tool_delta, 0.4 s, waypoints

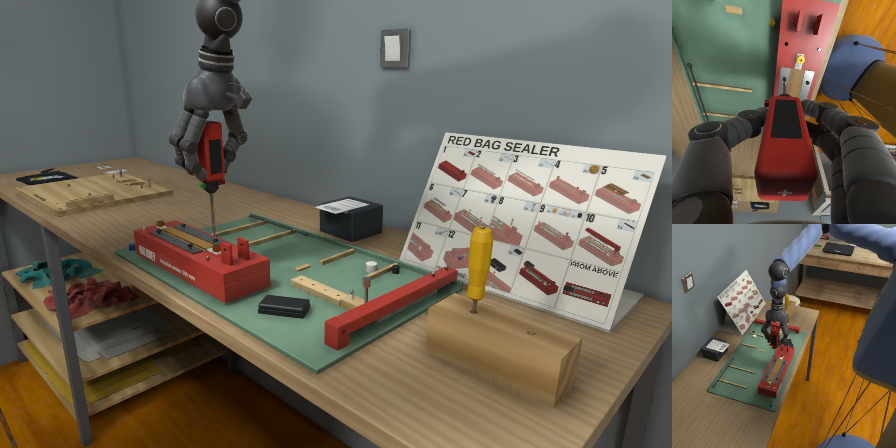R -238 180 937, -16 98 13, -64 0 -77, 35, tips 0 -29 176, 15 29 178, -15 29 177. Camera 406, 0 30 95, 100 0 0

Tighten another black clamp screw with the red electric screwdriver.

R486499501500500500485t500528489i500476492m500476492
